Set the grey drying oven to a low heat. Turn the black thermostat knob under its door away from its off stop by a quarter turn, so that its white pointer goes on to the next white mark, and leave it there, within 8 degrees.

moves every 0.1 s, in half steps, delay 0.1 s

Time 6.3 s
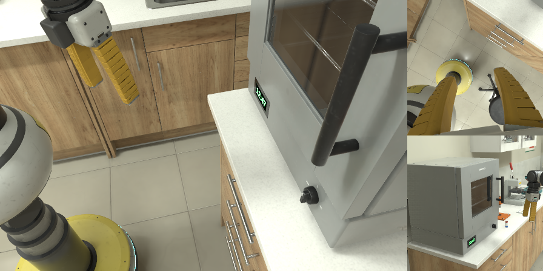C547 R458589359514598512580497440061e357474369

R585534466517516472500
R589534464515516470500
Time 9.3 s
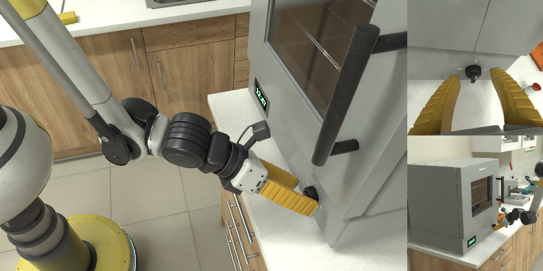C547 R543633330581558494520462409061e438515348

R508508500
R504504498
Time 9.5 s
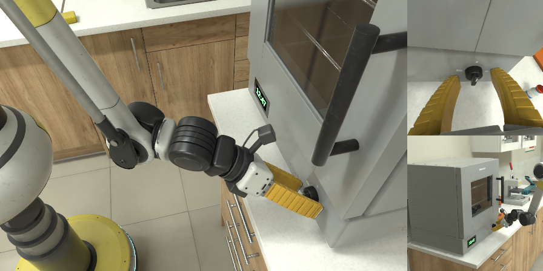C547 R544634330581558494520462409061e438516348

R502502500
R502500500
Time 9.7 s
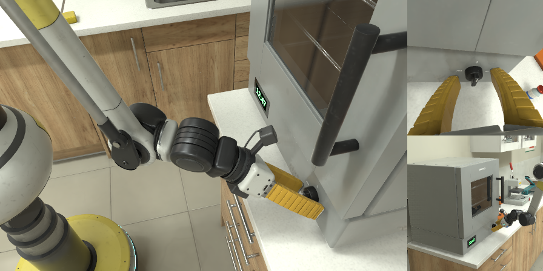C547 R545635330581558494520462409061e438516348

R500500500500500500460
R500500500500500500460
